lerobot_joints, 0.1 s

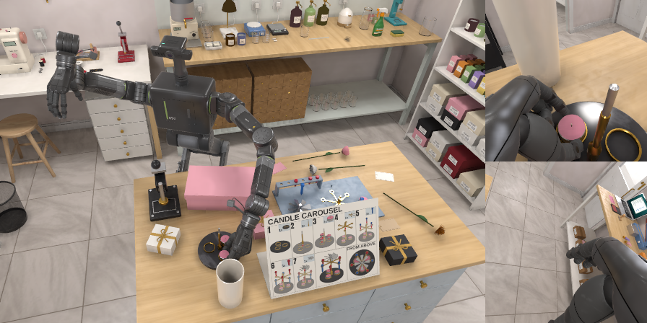R joints 132 38 -71 73 -95 109 -146, 481 -248 454, 0 0 -100, 100 0 0, 96, tips 15 -12 123, 21 106 124, 4 106 125, -13 107 122, -28 104 102. L joints 97 46 -114 48 138 -32 5, 700 380 34, 17 -53 -83, -97 -26 -3, 20, tips 16 -22 124, 15 -70 125, 6 -44 65, -10 -42 57, -22 -42 52. Torso joints 270. Base. Camera 1431 575 1186, -73 -14 -67, -21 98 2
{"right_j1.pos": 131.8, "right_j2.pos": 37.6, "right_j3.pos": -70.9, "right_j4.pos": 72.5, "right_j5.pos": -95.2, "right_j6.pos": 109.2, "right_j7.pos": -145.8, "right_grip.pos": 100, "right_thumb_x.pos": 14.9, "right_thumb_y.pos": -12.0, "right_thumb_z.pos": 123.1, "right_index_x.pos": 21.1, "right_index_y.pos": 105.6, "right_index_z.pos": 124.2, "right_middle_x.pos": 3.9, "right_middle_y.pos": 106.3, "right_middle_z.pos": 125.3, "right_ring_x.pos": -12.5, "right_ring_y.pos": 106.7, "right_ring_z.pos": 121.6, "right_little_x.pos": -28.2, "right_little_y.pos": 104.3, "right_little_z.pos": 102.2, "left_j1.pos": 96.7, "left_j2.pos": 46.2, "left_j3.pos": -113.7, "left_j4.pos": 48.2, "left_j5.pos": 137.8, "left_j6.pos": -32.0, "left_j7.pos": 5.3, "left_grip.pos": 21, "left_thumb_x.pos": 15.6, "left_thumb_y.pos": -21.5, "left_thumb_z.pos": 124.1, "left_index_x.pos": 15.5, "left_index_y.pos": -69.9, "left_index_z.pos": 125.3, "left_middle_x.pos": 6.5, "left_middle_y.pos": -44.0, "left_middle_z.pos": 64.7, "left_ring_x.pos": -9.9, "left_ring_y.pos": -42.5, "left_ring_z.pos": 57.5, "left_little_x.pos": -21.8, "left_little_y.pos": -41.6, "left_little_z.pos": 52.0, "t1.pos": 270.0, "forward.pos": 0.0, "left.pos": 0.0, "turn_left.pos": 0.0}

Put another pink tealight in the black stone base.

{"right_j1.pos": 131.8, "right_j2.pos": 37.6, "right_j3.pos": -70.9, "right_j4.pos": 72.5, "right_j5.pos": -95.2, "right_j6.pos": 109.2, "right_j7.pos": -145.8, "right_grip.pos": 100, "right_thumb_x.pos": 14.9, "right_thumb_y.pos": -12.0, "right_thumb_z.pos": 123.1, "right_index_x.pos": 21.1, "right_index_y.pos": 105.6, "right_index_z.pos": 124.3, "right_middle_x.pos": 3.9, "right_middle_y.pos": 106.3, "right_middle_z.pos": 125.3, "right_ring_x.pos": -12.6, "right_ring_y.pos": 106.7, "right_ring_z.pos": 121.6, "right_little_x.pos": -28.2, "right_little_y.pos": 104.3, "right_little_z.pos": 102.2, "left_j1.pos": 97.0, "left_j2.pos": 46.3, "left_j3.pos": -114.3, "left_j4.pos": 48.8, "left_j5.pos": 137.4, "left_j6.pos": -31.3, "left_j7.pos": 6.3, "left_grip.pos": 6, "left_thumb_x.pos": 15.5, "left_thumb_y.pos": -23.5, "left_thumb_z.pos": 124.0, "left_index_x.pos": 15.5, "left_index_y.pos": -67.9, "left_index_z.pos": 125.3, "left_middle_x.pos": 6.5, "left_middle_y.pos": -44.1, "left_middle_z.pos": 64.6, "left_ring_x.pos": -9.9, "left_ring_y.pos": -42.7, "left_ring_z.pos": 57.5, "left_little_x.pos": -21.5, "left_little_y.pos": -41.7, "left_little_z.pos": 51.9, "t1.pos": 269.9, "forward.pos": 0.0, "left.pos": 0.0, "turn_left.pos": 0.0}
